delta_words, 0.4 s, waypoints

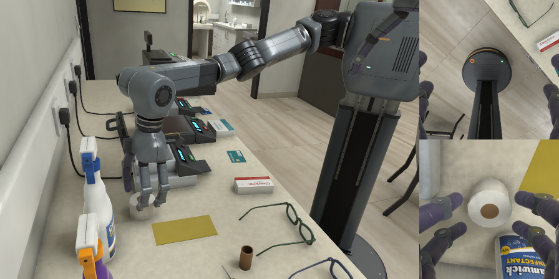R -143 458 599, -11 99 -7, 55 0 -84, 63, tips 22 -41 176, 22 41 176, -22 41 176, -22 -41 176. L 391 116 579, 0 100 0, -89 0 45, 151, tips 22 88 176, 22 -88 176, -22 -88 176, -22 88 176. Camera 521, 3 44 90, 100 -6 0

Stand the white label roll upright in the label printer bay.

R down 16 near 1 tipaway 0 close 15t500508500i500492500m500492500r500508500 L right 0
